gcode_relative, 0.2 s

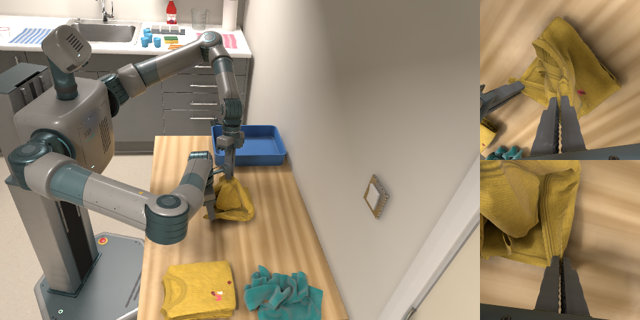R 535 -7 825, 17 5 -98, 38 -92 2, 4. L 572 118 926, 7 -27 -96, 38 90 -23, 5. Base. Camera 704 -914 1798, -7 79 -61, 98 16 8

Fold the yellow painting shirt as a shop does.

T1 G91 G1 X5.5 Y-3.7 Z19.3 A-0.6 B-0.3 C3.9 S3.0
T2 G91 G1 X2.5 Y6.9 Z7.5 A0.7 B-0.8 C-1.7 S3.4
